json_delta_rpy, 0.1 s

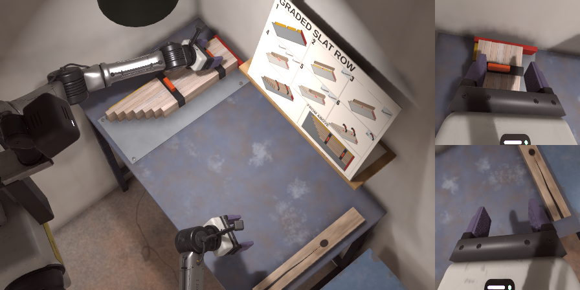R 530 -156 146, 78 -4 -62, -5 -100 1, 72. L 724 434 123, 78 16 -61, 19 -98 0, 72. Camera 293 -597 1800, 16 39 -91, 89 -45 -3

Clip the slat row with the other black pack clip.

{"left": {"position": {"x": -4.8, "y": -17.8, "z": 13.5}}}
